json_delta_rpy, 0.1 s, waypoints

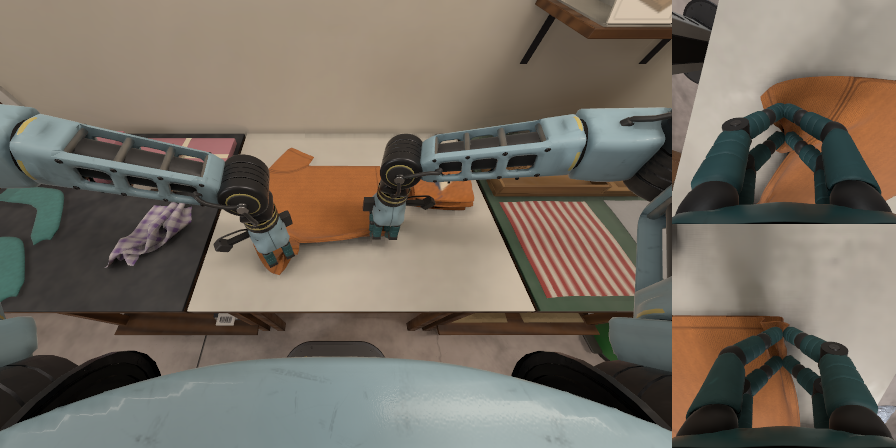R 408 -109 36, 0 0 -100, -100 0 0, 0, tips 19 -9 132, 19 7 132, -19 5 132, -19 -9 132. L 343 130 49, 0 0 -100, 87 50 0, 0, tips 19 4 130, 19 -4 132, -19 -6 132, -19 9 132. Base. Head 0 57. Camera 123 0 512, 54 0 -84, 0 -100 0

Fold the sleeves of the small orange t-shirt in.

{"right": {"position": {"x": -0.7, "y": -0.2, "z": -0.1}, "rotation": {"roll": 0.1, "pitch": 0.0, "yaw": -0.1}, "grip": 0.01, "thumb": {"thumb_x": 0.1, "thumb_y": 34.0, "thumb_z": -24.0}, "index": {"index_x": 0.0, "index_y": -46.3, "index_z": -42.7}, "middle": {"middle_x": 0.0, "middle_y": -44.3, "middle_z": -42.6}, "ring": {"ring_x": 0.0, "ring_y": 44.3, "ring_z": -39.6}}, "left": {"position": {"x": -5.4, "y": -2.1, "z": -7.9}, "thumb": {"thumb_x": -0.1, "thumb_y": -30.5, "thumb_z": -22.5}, "index": {"index_x": 0.0, "index_y": 43.4, "index_z": -42.4}, "middle": {"middle_x": 0.0, "middle_y": 44.8, "middle_z": -42.9}, "ring": {"ring_x": 0.0, "ring_y": -45.7, "ring_z": -41.8}}, "base": {"forward": -0.2, "left": 0.1, "turn_left": 0.0}, "head": {"pan": -0.4, "tilt": -0.2}}
